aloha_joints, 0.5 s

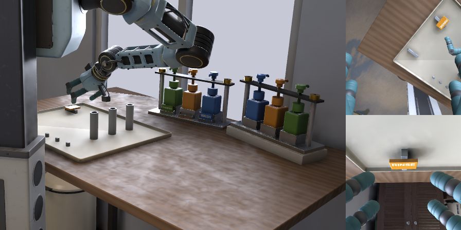R joints 45 48 -78 110 -140 33 109, 475 -40 72, 45 58 -68, -79 61 0, 57, tips 19 -38 122, 19 36 121, -19 36 121, -19 -36 121. L joints 113 38 -95 96 -71 97 -32, 472 145 352, 0 0 -100, 0 -100 0, 112, tips 19 66 131, 19 -66 131, -19 -66 131, -19 66 131. Torso joints 747. Base. Camera -1075 -464 478, 96 7 -28, 9 -99 6
[1.971, 0.670, -1.663, 1.668, -1.244, 1.697, -0.566, 1.00, 0.019, 0.066, 0.131, 0.019, -0.066, 0.131, -0.019, -0.066, 0.131, -0.019, 0.066, 0.131, 0.778, 0.834, -1.369, 1.922, -2.452, 0.578, 1.906, 0.51, 0.019, -0.038, 0.122, 0.019, 0.036, 0.121, -0.019, 0.036, 0.121, -0.019, -0.036, 0.121, 0.747, 0.000, 0.000, 0.000]

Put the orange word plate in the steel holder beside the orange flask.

[1.971, 0.670, -1.663, 1.668, -1.244, 1.697, -0.566, 1.00, 0.019, 0.066, 0.131, 0.019, -0.066, 0.131, -0.019, -0.066, 0.131, -0.019, 0.066, 0.131, 0.777, 0.834, -1.369, 1.922, -2.454, 0.577, 1.907, 1.00, 0.019, -0.066, 0.131, 0.019, 0.066, 0.131, -0.019, 0.066, 0.131, -0.019, -0.066, 0.131, 0.747, 0.000, 0.000, 0.000]
